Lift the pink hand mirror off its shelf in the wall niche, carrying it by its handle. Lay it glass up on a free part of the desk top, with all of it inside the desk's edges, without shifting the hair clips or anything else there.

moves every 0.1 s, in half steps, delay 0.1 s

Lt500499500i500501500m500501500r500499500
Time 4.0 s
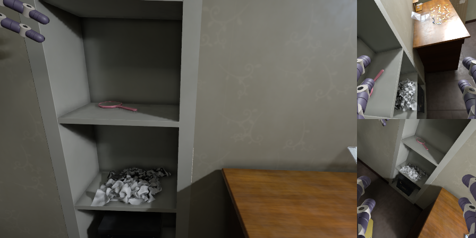C518 R498487250472549582580465549202t529383735i529616735m471616735r471384735e571537126 L396491360583553515499530405202t529617735i529383734m471383734r471617734e266548348

L510500510498496501500t500488500i500512500m500512500r500488500
L527502524496492502500i500512500m500512500
L548504542495484503500t500489500i500511500m500511500r500489500
L565508560494476501500t500494500i500511500m500511500r500489500
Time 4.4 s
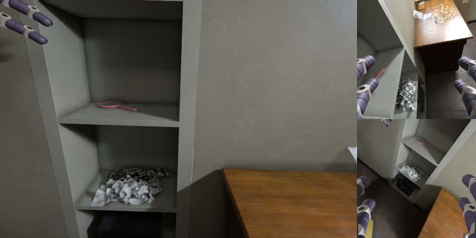C518 R498487250472549582580465549202t529383735i529616735m471616735r471384735e571537126 L401491364581555519504527404184t529605735i529396735m471396735r471605735e266543351

L572508568494472501500t500495500i500511500m500511500r500489500e513440536
L574512571493468499500t500495500i500511500m500511500r500489500e520440541
L571514571493466499500t500493500i500511500m500511500r500489500e524442544
L567516568492464498500t500492500i500511500m500511500r500489500e528440542
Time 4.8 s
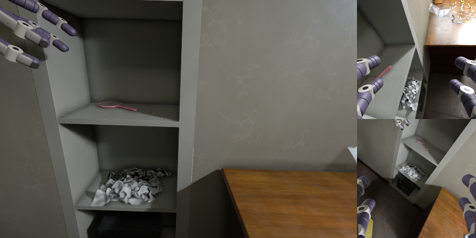C518 R498487250472549582580465549202t529383735i529616735m471616735r471384735e571537126 L414494378576558529521521405166t529599735i529407735m471407735r471593735e269532357

L560516563494464497500t500492500i500511500m500511500r500489500e534450545
L555518559495462496500t500492500i500504500m500504500r500496500
L551520556495462496500t500492500i500504500m500504500r500496500
L545522553495464496500t500491500
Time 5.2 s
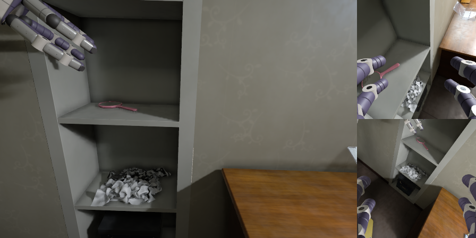C518 R498487250472549582580465549202t529383735i529616735m471616735r471384735e571537126 L426497391567560544544515412145t529588735i529417735m471417735r471583735e277521368

L539524550494464494500t500501500i500506500m500506500r500494500
L535526547496464493500t500495500i500515500m500515500r500485500
L527524537497468495500t500499500i500503500m500504500r500496500
L520520528498474496500t500489500i500509500m500509500r500491500
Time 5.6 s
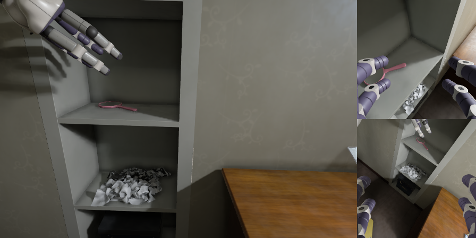C518 R498487250472549582580465549202t529383735i529616735m471616735r471384735e571537126 L434502402557560556565509425130t529583735i529427735m471427735r471573735e286513377

L509512516501484497500t500499500i500492500m500491500r500509500
Li500493500
hold
hold
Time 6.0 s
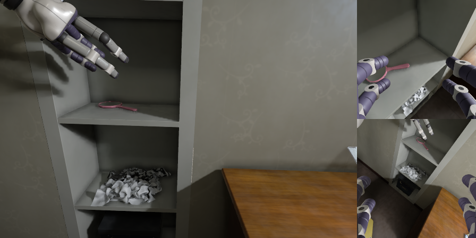C518 R498487250472549582580465549202t529383735i529616735m471616735r471384735e571537126 L435505405552560561573507432132t529580735i529422735m471421735r471579735e292511381

hold
hold
L501500502498500501500e494490497
Le487482489
L500500500e483474486
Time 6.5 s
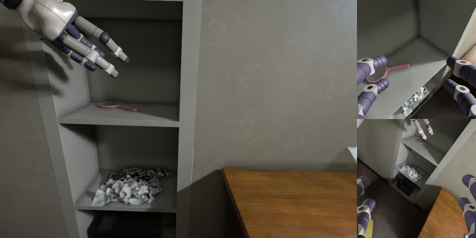C518 R498487250472549582580465549202t529383735i529616735m471616735r471384735e571537126 L435504405552560561572507431134t529580735i529420735m471420735r471580735e292511381

Le479472482
Le478470480
Le478474480
Le475472475
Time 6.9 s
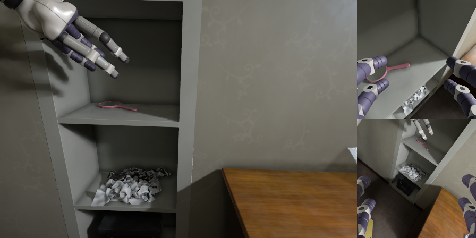C518 R498487250472549582580465549202t529383735i529616735m471616735r471384735e571537126 L435505405551560561573507432134t529580735i529420735m471420735r471580735e289506378

Le476470477
Le475466475
Le473458472
Le474460469
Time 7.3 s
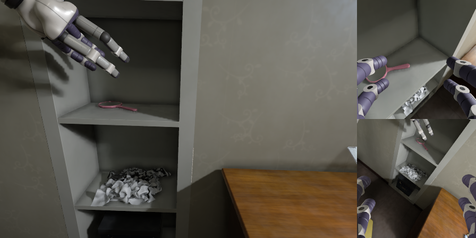C518 R498486250472549582580465549202t529383735i529616735m471616735r471384735e571537126 L435504405551560561573507432134t529580735i529420735m471420735r471580735e285499375

Le473460467
Le475458466
Le475454463
Le473452460
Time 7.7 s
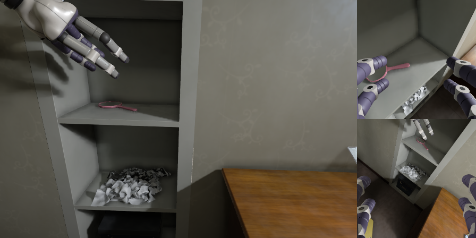C518 R498487250472549582580465549202t529383735i529616735m471616735r471384735e571537126 L435505405551560561573507432134t529580735i529420735m471420735r471580735e281491369

Le474452457
Le479448457
Le477438449
Le479432445
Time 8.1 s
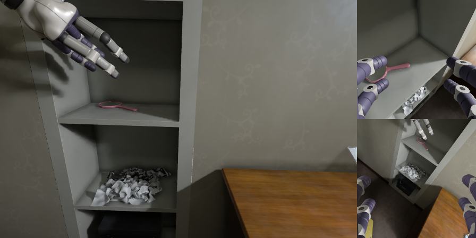C518 R498487250472549582580465549202t529383735i529616735m471616735r471384735e571537126 L435505406551561561573507432134t529580735i529420735m471420735r471580735e278482363

Le482446451
L499502503e484446450
Le488446449
Le490444448
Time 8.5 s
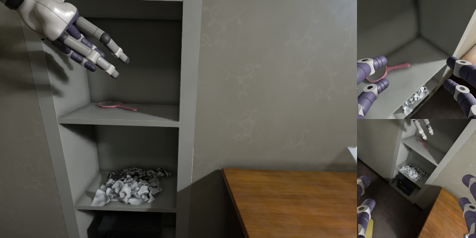C518 R498487250472549582580465549202t529383735i529616735m471616735r471384735e571537126 L435505405551560561573508432134t529580735i529420735m471420735r471580735e275468353

Le492448452
hold
Le494490485
hold
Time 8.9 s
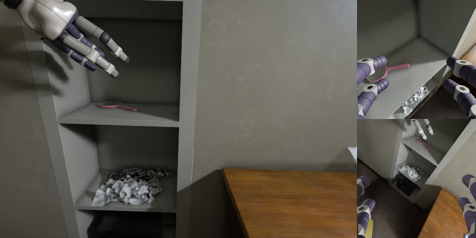C518 R498487250472549582580465549202t529383735i529616735m471616735r471384735e571537126 L435505405552560561572507431134t529580735i529420735m471420735r471580735e274458344

hold
hold
hold
L504502507502494499500t500489500i500508500m500508500r500492500
L509506516501486497500t500486500i500511500m500512500r500488500
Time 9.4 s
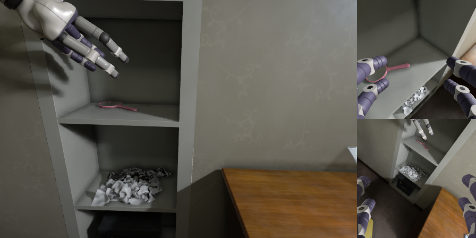C518 R498487250472549582580465549202t529383735i529616735m471616735r471384735e571537126 L435505405552560561572507431134t529580735i529420735m471420735r471580735e274458343

L513510525501480497500i500511500
L516514530503474496500i500512500m500512500r500488500
L518520533503468496500t500496500i500512500m500512500r500488500e575478570
L521522534504466495500t500490500i500512500m500512500r500488500e590500592
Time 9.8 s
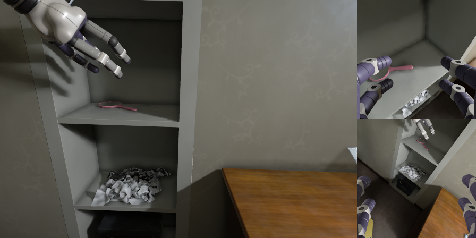C518 R498487250472549582580465549202t529383735i529616735m471616735r471384735e571537126 L437506410545559568581506442109t529567735i529432735m471432735r471568735e282452349

L518524533505466497500t500489500i500512500m500512500r500488500e590512597
L515522528505470497500t500488500i500512500m500512500r500488500e585502576
L514518522505472497500t500488500i500512500m500512500r500488500e582484553
L513518520506474499500t500487500i500512500m500512500r500488500e582468537
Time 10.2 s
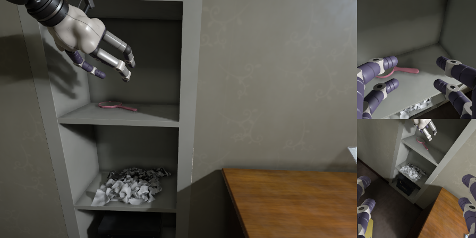C518 R498487250472549582580465549202t529383735i529616735m471616735r471384735e571537126 L440511417529556577592504462083t529555735i529447735m471446735r471554735e298453366

L513520520506476499500t500487500i500513500m500512500r500488500e583472534
L513518520506476499500t500487500i500513500m500513500r500487500e581480535
L511520519504474500500t500497499i500504499m500504499r500496499e584474529
L511522519504474500500t500491498i500512497m500512497r500488497e588464518
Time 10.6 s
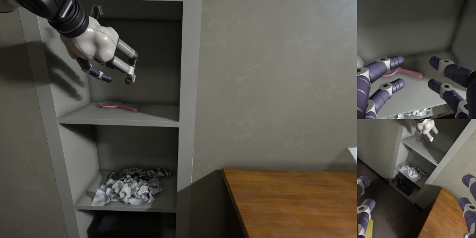C518 R498487250472549582580465549202t529383735i529616735m471616735r471384735e571537126 L442514421516553584598503479052t529539735i529462735m471461735r471539735e315448374

L513520520506474499500t500496499i500504499m500504499r500496499e594454510
L513524520506474499500t500490498i500513497m500512497r500488497
L513526523506472499500t500501501i500498501m500498501r500502501
L515528524506470499500t500496499i500507499m500507499r500493499
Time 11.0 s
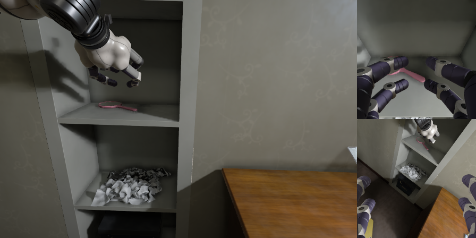C518 R498487250472549582580465549202t529383735i529616735m471616735r471384735e571537126 L443519426500549587600503499036t529531733i529470733m471470733r471530733e334440376

L515528524506466499500t500503501i500494502m500495502r500505502
L514530526507464501500t500502501
L514532529507464501500
L513536532505464502500
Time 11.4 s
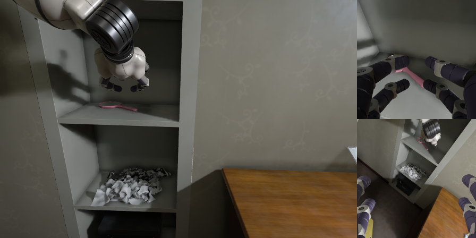C518 R498487250472549582580465549202t529383735i529616735m471616735r471384735e571537126 L445524431479545587597501523036t529531734i529470734m471470734r471530734e359434377

L511536533505466502500
L509538536508466502500
L506542540508466502500
L500546541505472502500
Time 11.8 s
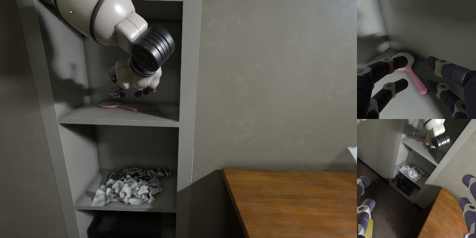C518 R498487250472549582580465549202t529383735i529616735m471616735r471384735e571537126 L446533438453540579586501551040t529533735i529467734m471468734r471532734e388438379

L490544540504480500500
L486536533503488501500
L490524524
L493512513
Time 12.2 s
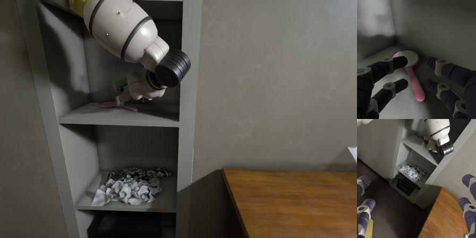C518 R498487250472549582580465549202t529383735i529616735m471616735r471384735e571537126 L444540445441538572578500563040t529533735i529467734m471468734r471532734e396443381

hold
hold
hold
hold
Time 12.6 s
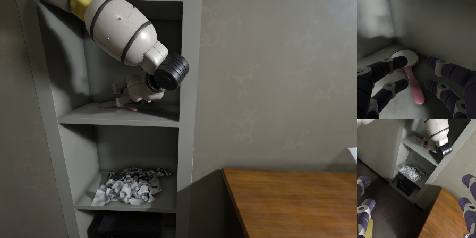C518 R498487250472549582580465549202t529383735i529616735m471616735r471384735e571537126 L444542447442538572578500562040t529533735i529467734m471468734r471532734e395444382

L499502498
L501508497
L502512499
L500512500
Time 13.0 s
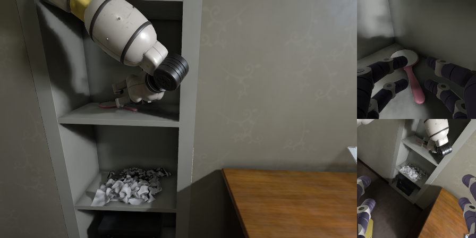C518 R498487250472549582580465549202t529383735i529616735m471616735r471384735e571537126 L444543447442538572578500562040t529533735i529467734m471468734r471532734e395444382

L500512500
L500512500
L500512500
L500512500e499510507
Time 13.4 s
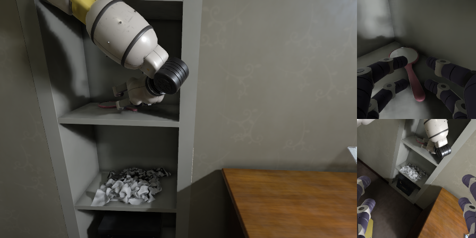C518 R498487250472549582580465549202t529383735i529616735m471616735r471384735e571537126 L444545447442537573578500562040t529533735i529467734m471468734r471532734e396445382

L500512500
L500512500
L500512500
L500500500
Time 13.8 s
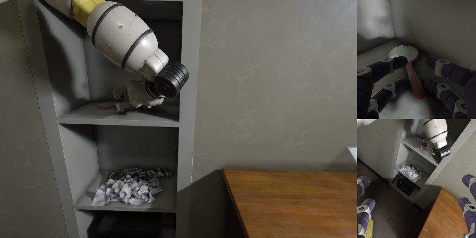C518 R498487250472549582580465549202t529383735i529616735m471616735r471384735e571537126 L444547447442537573578500562040t529533735i529467734m471467734r471532734e397447383

Lr500500501
hold
hold
hold
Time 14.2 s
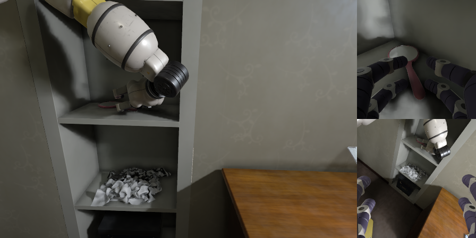C518 R498487250472549582580465549202t529383735i529616735m471616735r471384735e571537126 L444547446442538573578500562040t529533735i529467734m471467734r471533735e397447383

hold
L500500500
L500498500
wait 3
Lt500496500i500504500m500504501r500494500
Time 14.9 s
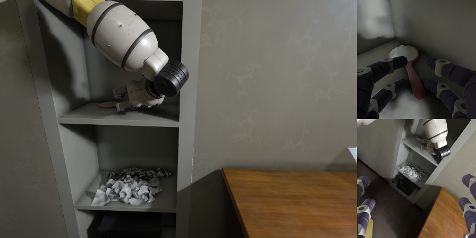C518 R498487250472549582580465549202t529383735i529616735m471616735r471384735e571537126 L444547446442538572578500562040t529533735i529467734m471467734r471533735e397447383

hold
Lt500496500m500505501r500494500
Lm500506499r500493499
Lm500507499r500493499
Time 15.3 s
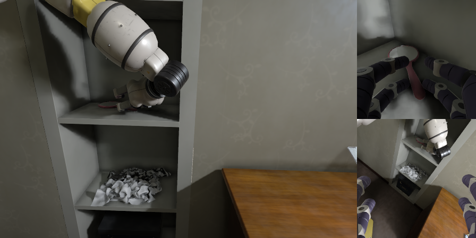C518 R498487250472549582580465549202t529383735i529616735m471616735r471384735e571537126 L444547446442538572578500562032t529529735i529471734m471472735r471527735e397447383

Lm500507499r500493499
Lm500507499r500493498
Lm500507499r500492498
Lm500508498
Lm500507498r500493498
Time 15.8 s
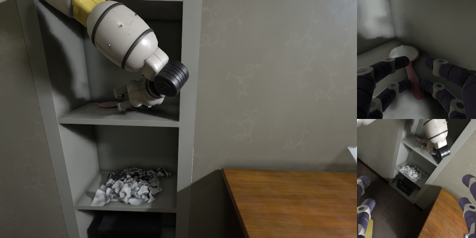C518 R498487250472549582580465549202t529383735i529616735m471616735r471384735e571537126 L444547446442538572578500562031t529528735i529471734m471475735r471522735e397447383

hold
hold
L501500493500504500500
L501500486500508500500
L503500476502512499500
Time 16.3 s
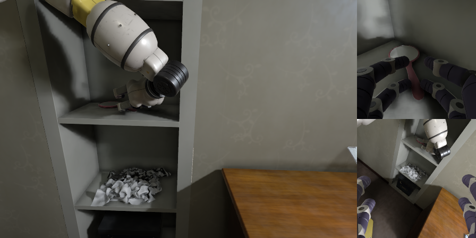C518 R498487250472549582580465549202t529383735i529616735m471616735r471384735e571537126 L444547446443538573579500561031t529528735i529471734m471476735r471522735e396446383

L502500467500514500500
L503502452500518500500
L501502440500522500500
L501502431500522500500
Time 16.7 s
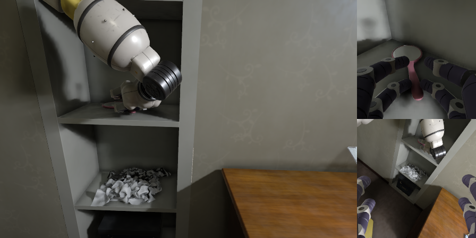C518 R498487250471549582580465549202t529383735i529616735m471616735r471384735e571537126 L445547438453537580586499551031t529528735i529471734m471477735r471521734e393443382

L497502429498522501500
L494502428498518501500e483486494
L492502427497514499500
L493504429497512499500
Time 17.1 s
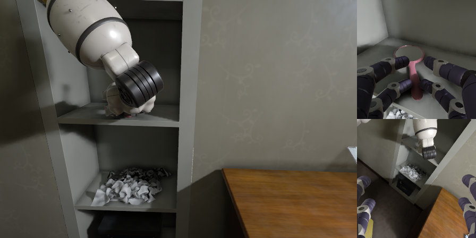C518 R498487250471549582580465549202t529383735i529616735m471616735r471384735e571538126 L445547423467537587593499536031t529528735i529471734m471478735r471520734e389439379

L493504429498508501500
L490502437499504503500
L492504445
L494504460496498502500
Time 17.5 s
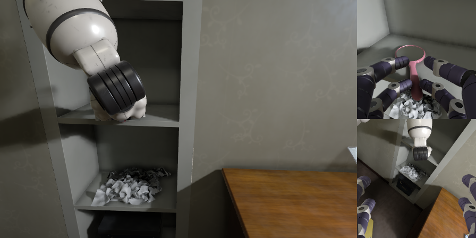C518 R498487250471549582580465549202t529383735i529616735m471616735r471384735e571537126 L444547409473536589596499529031t529528735i529471734m471478735r471520734e390436377

L496502472
L499502485
hold
L500504500
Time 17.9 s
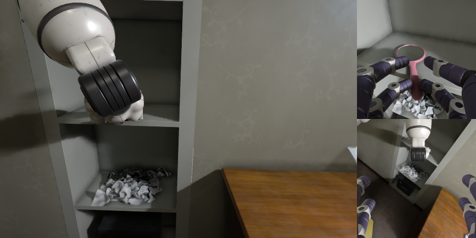C518 R498487250472549582580465549202t529383735i529616735m471616735r471384735e571537126 L443547404473537589596500529031t529528735i529471734m471478735r471520734e393435375

hold
Lm500504499r500497499
L499502503496498497500m500501500r500499500
L499500503492498498500t500501500i500499500m500499500r500501500
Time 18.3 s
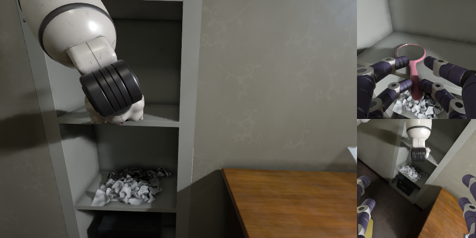C518 R498487250472549582580465549202t529383735i529616735m471616735r471384735e571537126 L443547404472538588595500530031t529528735i529471734m471477735r471520734e393435375

L498500505486500496500t500504500i500496500m500497500r500503500
L498500505484498495500t500506500i500494500m500495500r500505500
L498502505482492492500t500507500i500492500m500485499r500517500
L502502504480484493500i500496500r500518500
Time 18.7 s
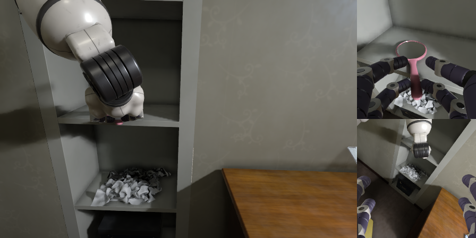C518 R498487250471549582580465549202t529383735i529616735m471616735r471384735e571537126 L443547405472547584595500531040t529533735i529467734m471474735r471524734e385436378

L503504501477480492500m500491499r500512500
L501508502476480490500m500498500r500503500
L499506503486486492500r500498500
L499502503495496496500
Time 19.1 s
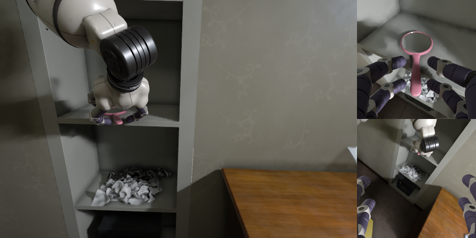C518 R497487250472549582580465549202t529383735i529616735m471616735r471384735e571537126 L442549404465562570589500545047t529536735i529464734m471463734r471537734e376439381

Lm500501500
hold
hold
L500502500e508486489
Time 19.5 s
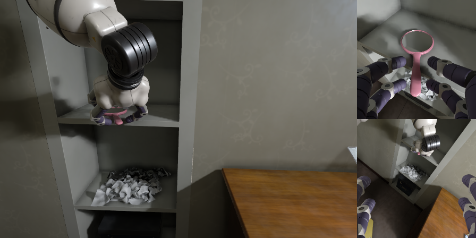C518 R498487250472549582580465549202t529383735i529616735m471616735r471384735e571537126 L443549404465562571590500544047t529536735i529464734m471463734r471536734e376439381

Le513466474
Le518454463
Le513460465
hold
